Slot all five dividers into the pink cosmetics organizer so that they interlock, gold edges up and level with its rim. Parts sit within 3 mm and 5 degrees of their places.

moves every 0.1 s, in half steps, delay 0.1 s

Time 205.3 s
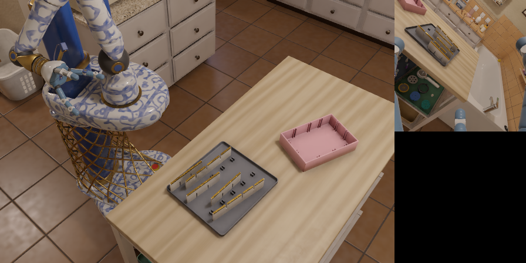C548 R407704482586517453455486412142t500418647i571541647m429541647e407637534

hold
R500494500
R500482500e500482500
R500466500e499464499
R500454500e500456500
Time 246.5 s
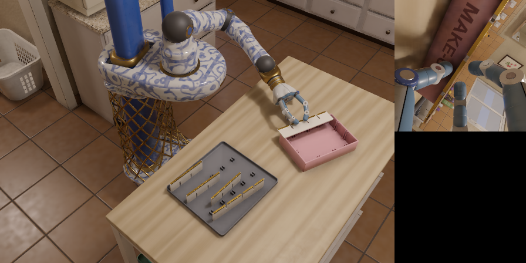C548 R584757493540532414513405471025t500480647i518510647m482510646e525733621

R500492500t500505500i495497500m504498500
R500492500t500505500
R500492500t500505500i495497500m504498500
R499492499t500505500i495497500m504498500
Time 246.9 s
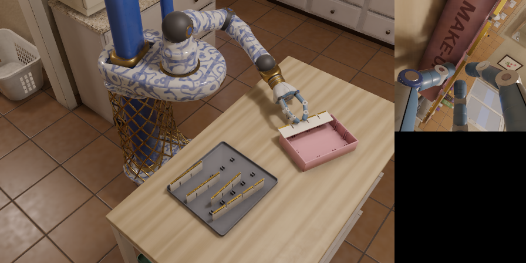C548 R584755493540532414514405471014t500485647i513507647m486508646e525733621

R499494499t500505500i495497500m504498500
R500496500t500505500i495497500m504498500
Rt500500499i499499499m504497500
Rm505497500
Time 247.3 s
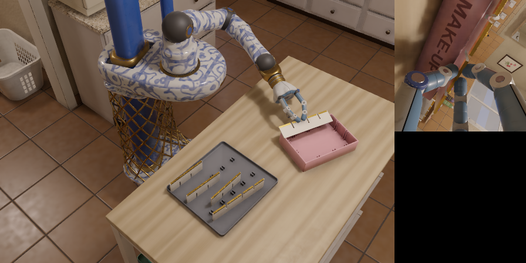C548 R584754493540532414514405471007t500488647i509506648m490506647e525732621

Rt500500499m505497499
Rm505496500
Rt500504498i495497498m505496497
Rt500511495i487493493m512493492
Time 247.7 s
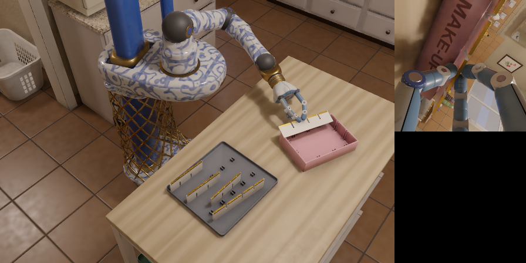C548 R584754493540532414514405471004t500487647i508505646m494504648e525732621

Rt500516491i481489487m518489485
Rt500516491i482489487m518489485
R500496500t500516491i482490487m518489486
R500492500
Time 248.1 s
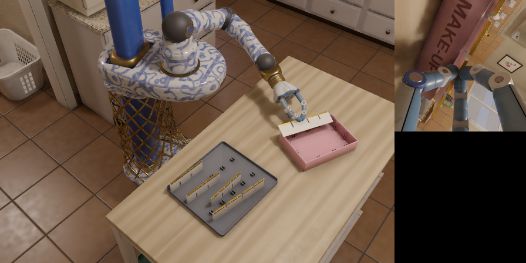C548 R584754493540532414514405471000t500489646i506503645m495504646e525732621

R499484499
R499478499
R501474499503500500500
R504472496508500503500
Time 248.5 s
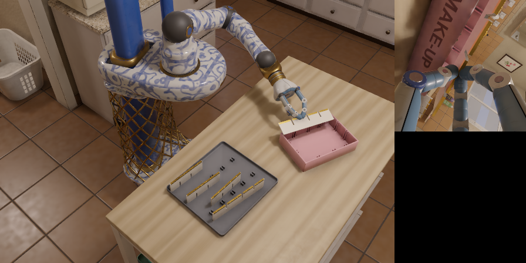C548 R584750492540532414514405470000t500489646i506504645m495504646e526729621

R507476487514500506500
R510480482520500509500
R512484478525500512500
R513488476529500513500
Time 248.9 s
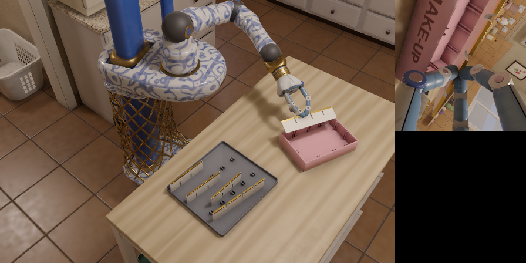C548 R586746489537547420519412457000t500489646i506504645m495504646e537717617

R513488473532500513500
R515488472532500513500
R515488472532500513500
R516488473532500513500
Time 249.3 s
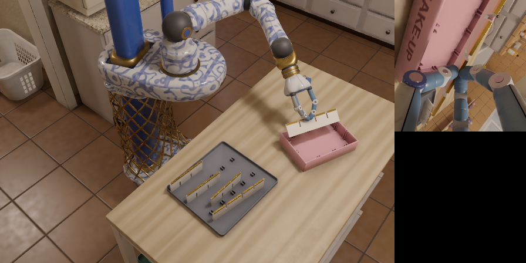C548 R589745484531568434527427437000t500489646i506504645m495504646e549697604

R515490472534500515500
R513490473532500513500
R513490473534500512500
R515490472534500512500
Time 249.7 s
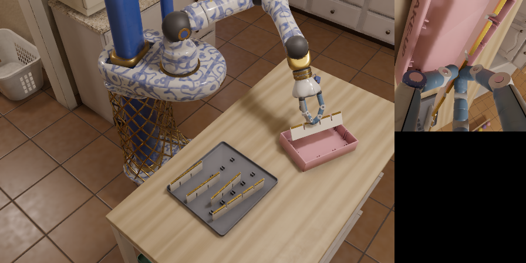C548 R592743479523585454533448421000t500489646i506504645m495504646e556684586

R515490472532500513500
R515492472532498513500e516480404
R515492472534498512500e512488400
R515492472534500512500
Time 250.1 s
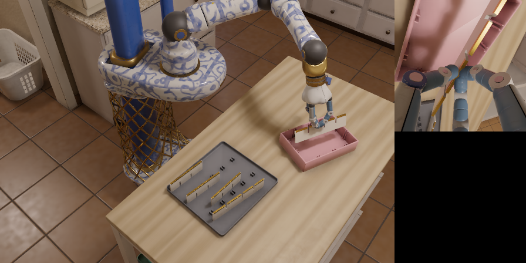C548 R595742473515596476537473411000t500489646i506504645m495504646e559679565

R515496475531500512500
R512500478528500509500
R509502483523500506500
R506506489515500505500
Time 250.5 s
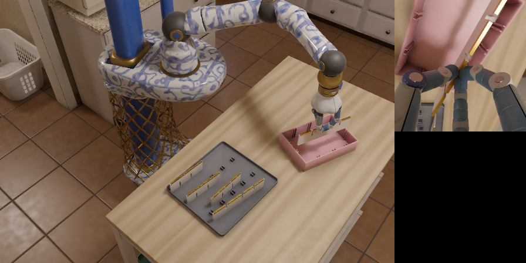C548 R597741468506600497538494408000t500489646i506504645m495504646e558679545

R504508496
R501506499504500499500
R500504500
hold
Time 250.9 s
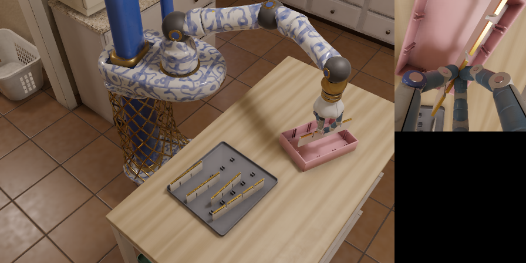C548 R597742468506600501538498408000t500489646i506504645m495504646e558680541

hold
hold
R500502500500498500500
R501506499
R501510499503498500500
